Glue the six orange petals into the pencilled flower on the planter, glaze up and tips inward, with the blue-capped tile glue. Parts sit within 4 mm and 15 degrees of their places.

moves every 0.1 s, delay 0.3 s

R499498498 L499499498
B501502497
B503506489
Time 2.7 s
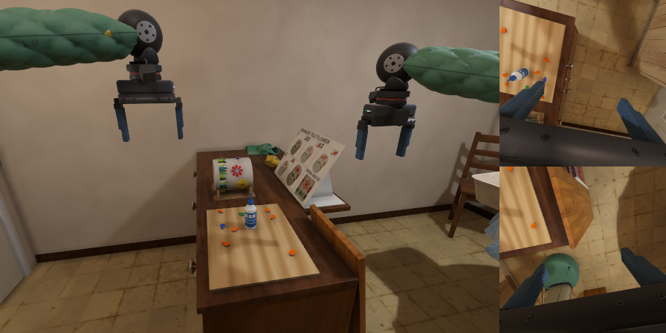C520 R584546396500600500598500522110e669515306 L444533387500600500403500478110e355498298 E488519

B507513479
B511520468
B515526457
B518531447
B521537438
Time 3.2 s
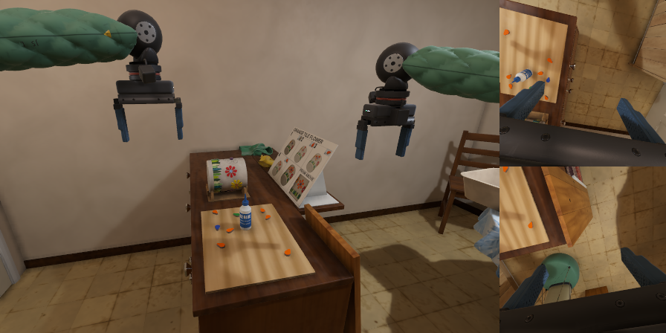C520 R583546396500600500598500522110e668515307 L443533387500600500403500478110e354498298 E488519

B524541431
B527545424
B529546421
B529547419
B531550414
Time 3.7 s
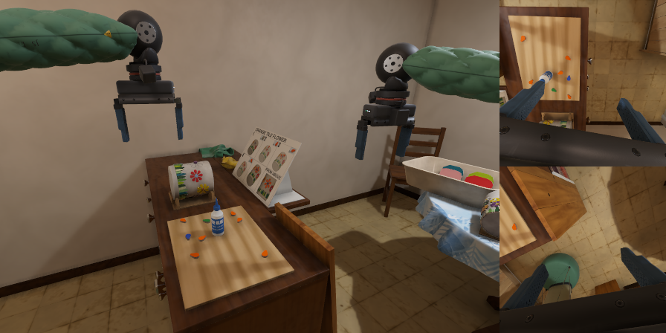C520 R583546396500600500598500522110e669515306 L443533387500600500403500478110e355498298 E488519

B530549417
B529548418
B527545422
B526543427
L500498499 B523539435
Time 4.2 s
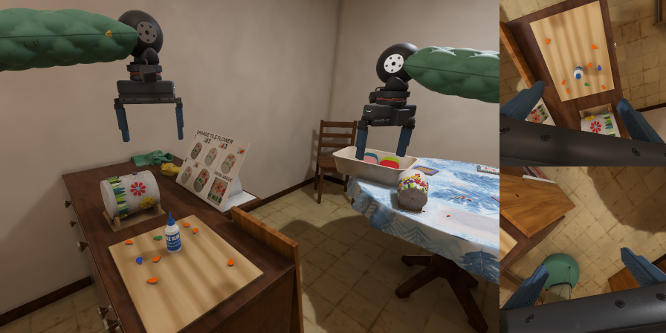C520 R584546396500600500598500522110e670515306 L444533387500600499403500478110e356498298 E488519

B521536440
R499498499 B517529450
B514524459
B510518470
B506511481
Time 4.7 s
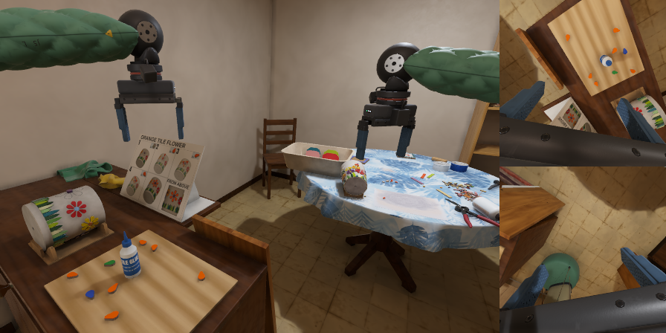C520 R584546396500600500598500522110e670516306 L444533387500600499403500478110e356498298 E488519

hold
hold
hold
hold
hold
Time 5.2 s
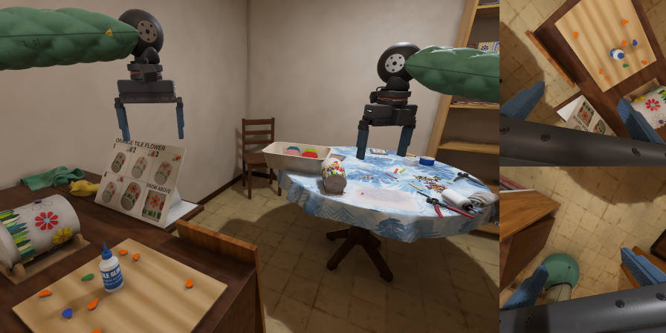C520 R584546396500600500598500522110e670516306 L444532387500600500403500478110e356498298 E488519

E503501
E521505
E551514
L500498498 E586523
E613530
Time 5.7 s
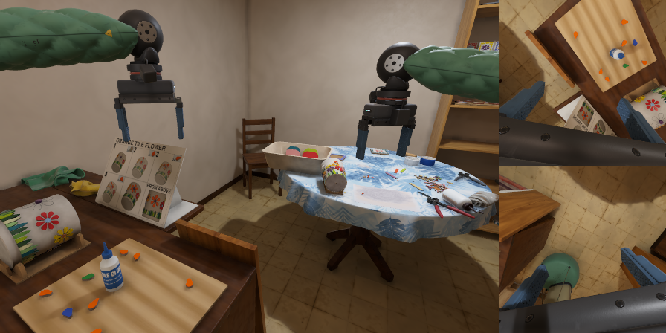C520 R587546395500600500598500520110e671515303 L446533388500600500402500479110e357498300 E489520

E624533
E616531
E591524
hold
hold
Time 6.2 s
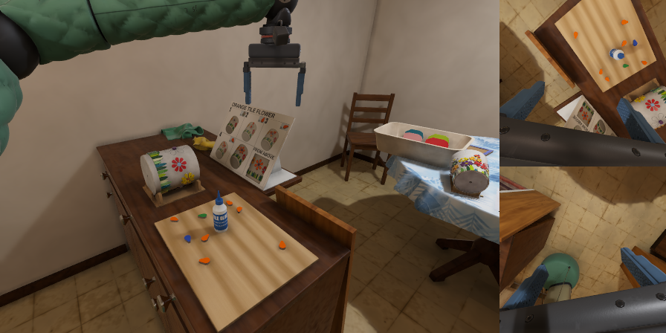C528 R660543330500600500595500468110e686512208 L535529394500600500405500532110e414495364 E519528

hold
hold
hold
hold
hold
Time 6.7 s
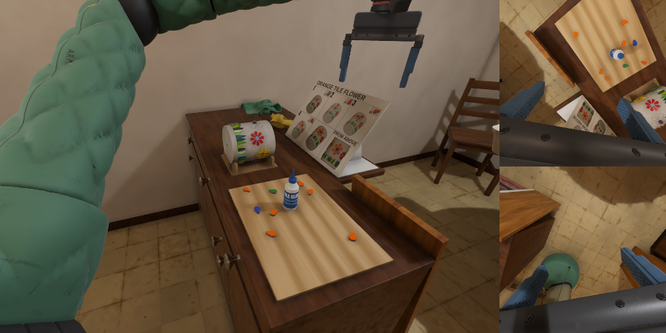C531 R676541298500600500587500451110e679511174 L566528385500600500413500549110e441494378 E530530

L491503498501502497500
L481508495502504495500
L466516493503507491500
L457521490505510487500
L450525489506512485500e431533500
L447526488507513485500
L448528488508513485500
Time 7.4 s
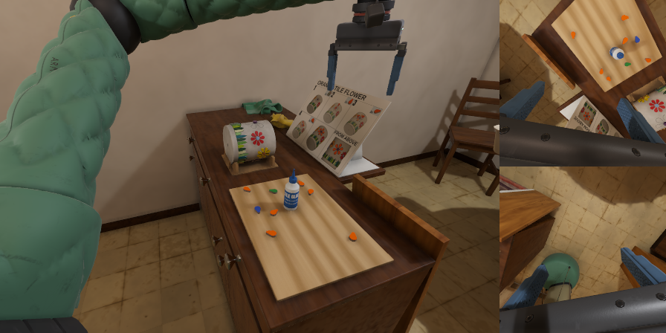C531 R676541298500600500587500451110e679511174 L555534382512599504418507557110e423501380 E530530

L449532489510513484500
L453538493511513484500e426550480
L457543497512514484500e428552474
L465548502512514484500e435552471
L472553506513513484500e443552469
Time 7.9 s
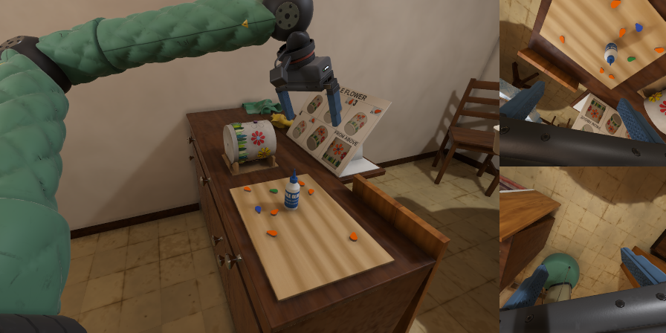C531 R677541298500600500587500451110e680511174 L530551377540590515437516576110e384523372 E530530

L481555510514511485500e454545471
L487557512514510485500e464539473
L492556513513509487500
L494550513513507488500
L495538510510505491500
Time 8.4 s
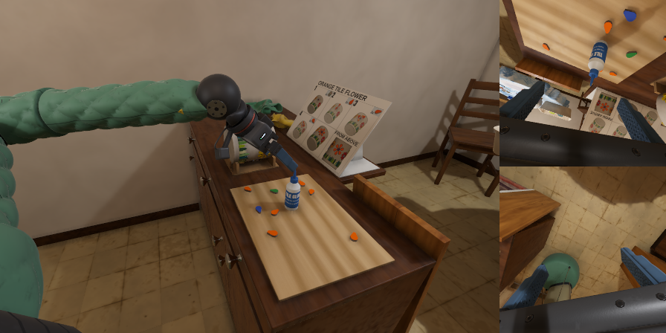C531 R677541298500600500587500451110e681511174 L518578381567571522460509591110e356547356 E530530

L496525506507503494500
L498511503
L500503501501501499500
hold
hold
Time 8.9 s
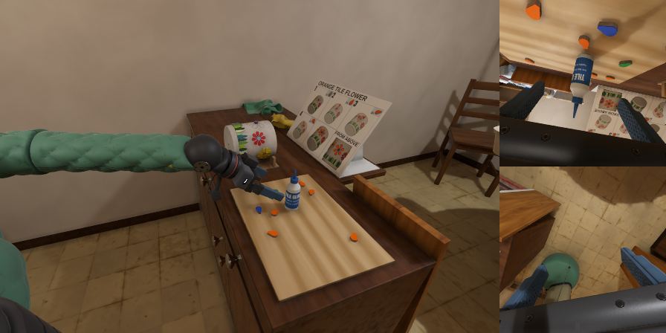C531 R677542298500600500587500451110e681511174 L516596385578557526468500595110e349556349 E530530

hold
hold
L500497499
hold
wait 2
L509504501500499500460
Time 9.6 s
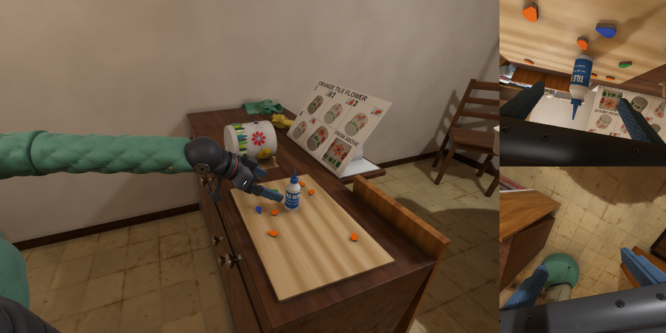C531 R677542298500600500587500451110e681511174 L516596386578557526469500595110e349556350 E530530

L519510503500499500460
L529517506500500500460
L533521509500500500462
L533521508e537502532
L529518507
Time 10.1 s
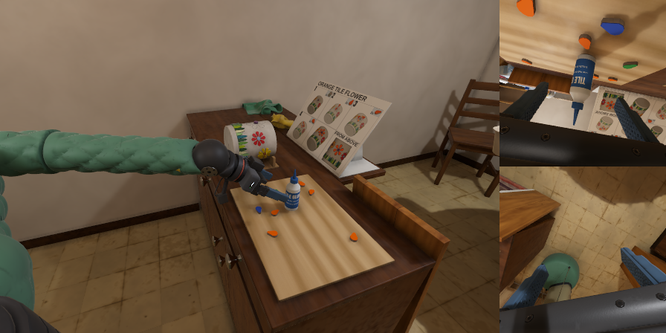C531 R677542299500600500587500451110e681511175 L523600387578557526468500595078e356556356 E530530

L524515506
L518513505
L510507503
hold
hold
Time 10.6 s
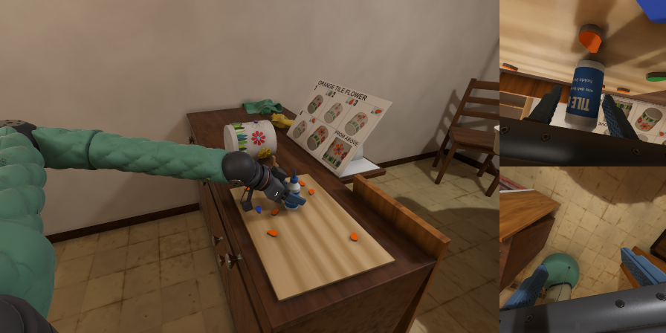C531 R677541298500600500587500451110e680511174 L537610391578557526468500595062e370558369 E530530

L499498499500500500473
hold
hold
hold
hold
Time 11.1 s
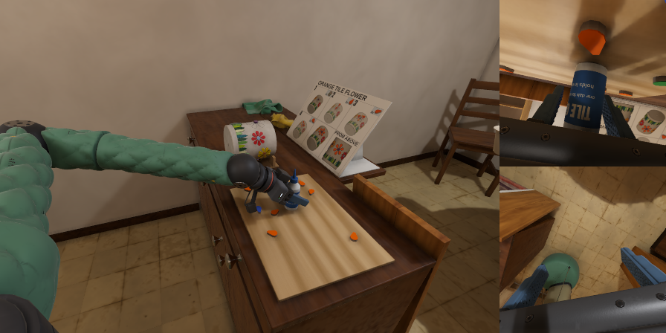C531 R677541298500600500587500451110e680511174 L538610392578558526468500595039e371558369 E530530

hold
hold
hold
L498499500
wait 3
L499490500
L497479503498499499500
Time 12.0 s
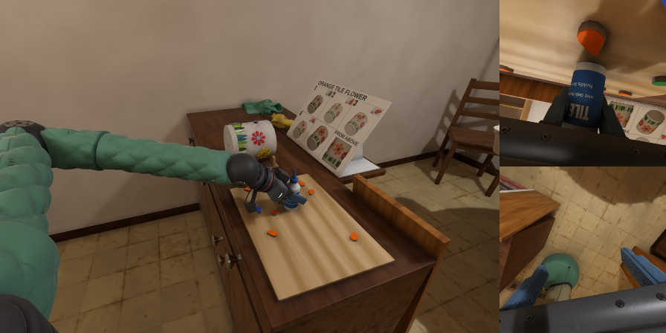C531 R677541298500600500587500451110e680511174 L538610392578557526468500595039e371558369 E530530

L493468516492495496500
L488463531486490493500
L483462543481486490500e491490492
L481464549478485489500e492492493
L480464554476484488500e495493495
L481464554475484488500
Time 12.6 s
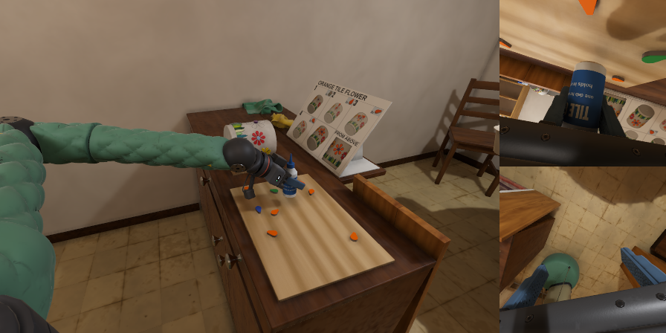C531 R677541298500600500587500451110e680511174 L535598400579556526460515590039e366554366 E530530

L480464554475484488500
L480465552475485488500
L480464553474485488500
L481464553474485488500
L481464553474486489500e513495510
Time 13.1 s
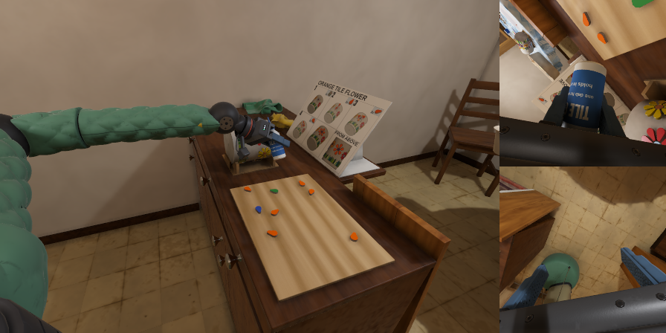C531 R677541298500600500587500451110e680511174 L525580428583550525446559560039e363552363 E530530

L481465552475487489500e513494510
L482466549476487489500
L483469545478488490500
L488476534483491493500
L493483522489495495500
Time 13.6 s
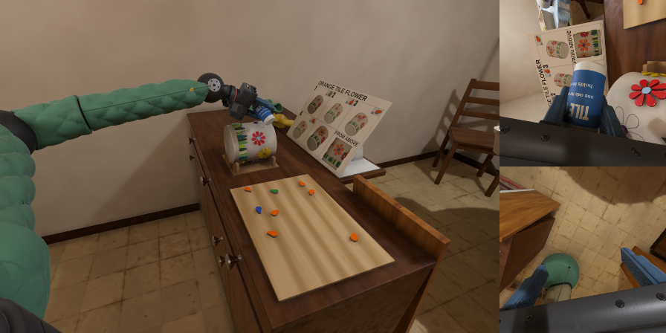C531 R677542298500600500587500451110e680511174 L515563455587544524453587511039e367550366 E530530

L496491510494497497500
hold
hold
hold
L500498499
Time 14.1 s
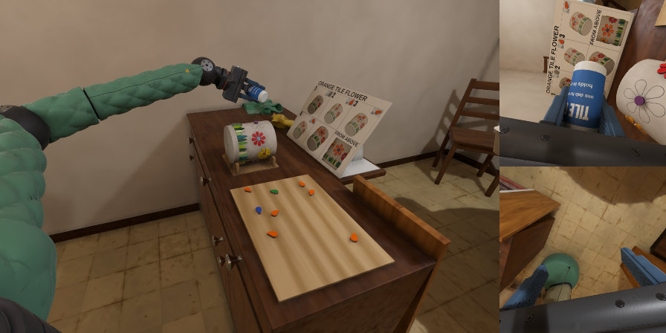C531 R677542298500600500587500451110e680511173 L510555469588540524462591485039e370549368 E530530

hold
L501498499
L501497498
L501497498
hold
hold
